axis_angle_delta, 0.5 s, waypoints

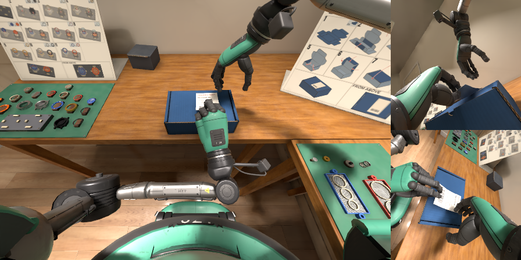R 472 -113 1013, -7 -22 -97, 30 92 -23, 60, tips 15 10 124, 21 84 125, 4 85 125, -13 85 122, -27 87 110. L 409 -42 982, 92 18 -35, -33 -9 -94, 0, tips 15 -41 123, 23 -51 125, 6 -52 125, -10 -43 56, -22 -42 50. Base. Head 0 48. Camera 136 0 1272, 56 0 -83, 0 -100 0

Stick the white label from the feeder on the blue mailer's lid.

right position: -0.5 4.8 -3.1; gripper: 6.0; thumb: 0.0 0.0 0.0; index: 0.0 0.0 0.0; middle: 0.0 0.0 0.0; ring: 0.0 0.0 0.0; little: 0.0 0.0 0.0
left position: 0.0 0.0 0.0; rotation: -0.41 0.86 0.30 0.1; gripper: 0.0; thumb: 0.1 -1.1 -0.4; index: -0.2 0.7 -0.3; middle: 0.0 0.5 -0.2; ring: 0.0 0.0 0.0; little: 0.1 0.1 0.0
base: 0.0 0.0 0.0
